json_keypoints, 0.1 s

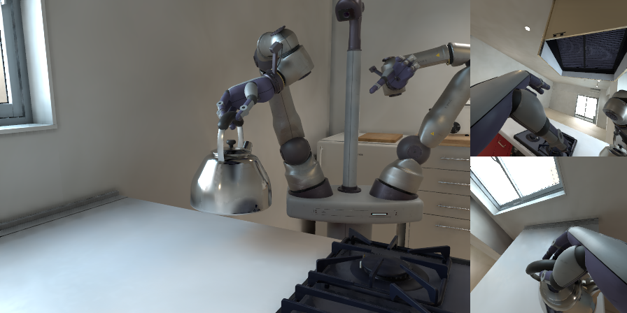R 571 -366 298, 81 -17 -57, -29 -95 -13, 16, tips 16 31 136, 24 66 137, 5 60 138, -12 59 133. L 227 60 393, 77 -57 -28, -59 -49 -64, 106, tips 17 12 136, 28 -115 137, 6 -116 138, -18 -116 134. Camera 1460 -223 361, -97 -15 -17, -15 99 -2
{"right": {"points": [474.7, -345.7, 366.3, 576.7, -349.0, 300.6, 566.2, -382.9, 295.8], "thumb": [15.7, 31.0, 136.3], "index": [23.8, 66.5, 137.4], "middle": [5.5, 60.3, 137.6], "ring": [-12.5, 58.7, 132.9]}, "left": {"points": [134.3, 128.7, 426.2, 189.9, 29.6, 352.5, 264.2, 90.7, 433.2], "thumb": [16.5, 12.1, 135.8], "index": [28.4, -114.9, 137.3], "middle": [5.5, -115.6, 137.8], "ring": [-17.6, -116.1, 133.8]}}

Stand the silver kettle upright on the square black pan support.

{"right": {"points": [497.9, -309.4, 368.9, 598.6, -310.7, 302.8, 594.2, -330.9, 299.8], "thumb": [20.1, 58.3, 126.5], "index": [22.8, 50.7, 131.4], "middle": [5.5, 52.0, 133.0], "ring": [-12.5, 56.7, 132.1]}, "left": {"points": [134.2, 129.0, 426.2, 189.7, 29.8, 352.5, 264.0, 90.9, 433.2]}}
